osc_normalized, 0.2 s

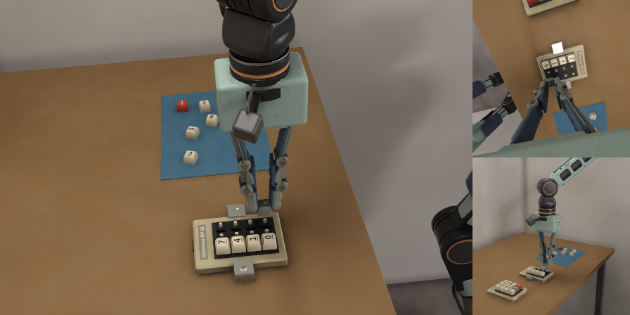R 543 162 72, -1 0 -100, 100 2 -1, 16. Base. Camera 592 695 590, -3 -76 -65, -100 7 -4

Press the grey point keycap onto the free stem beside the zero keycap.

[-0.001, 0.090, -0.021, 0.000, 0.000, 0.000, 0.84, 0.000, 0.000, 0.000]
